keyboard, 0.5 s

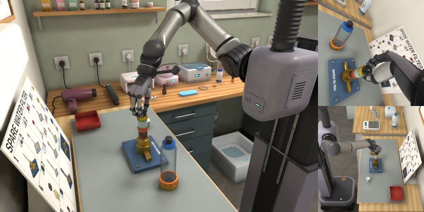R -57 346 651, 0 100 1, -51 1 -86, 21, tips 12 22 104, 20 55 105, 4 57 105, -8 36 47. Base. Camera 533, 0 45 89, 100 1 0

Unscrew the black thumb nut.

> q55 x15
